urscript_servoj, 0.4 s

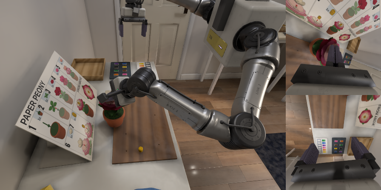R joints 105 12 -88 83 -75 85 -31, 533 49 1156, 4 19 -98, 97 22 8, 94. L joints 50 54 -41 99 66 -61 -120, 629 329 1019, 64 -34 -69, 24 -77 60, 0. Torso joints 404. Camera 559 772 1441, -9 -73 -68, -100 8 4
servoj([1.8337, 0.2109, -1.5358, 1.4552, -1.3031, 1.4894, -0.5358]) # right
rq_move(0) # right
servoj([0.8778, 0.9505, -0.7104, 1.7273, 1.1587, -1.0638, -2.0995]) # left
rq_move(254) # left
set_torso([0.404])

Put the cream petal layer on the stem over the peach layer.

servoj([0.8637, 0.9480, -0.7140, 1.7215, 1.1516, -1.0470, -2.1042]) # left
